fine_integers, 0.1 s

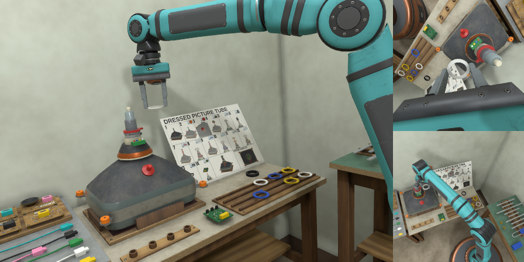R 682 382 345, 0 0 -100, 42 91 0, 50. Camera -206 680 433, 88 -43 -20, -45 -89 -10
68244,38194,34485,6690,30663,-63,4994

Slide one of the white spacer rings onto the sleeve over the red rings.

70842,43240,37089,8299,30309,-38,4183
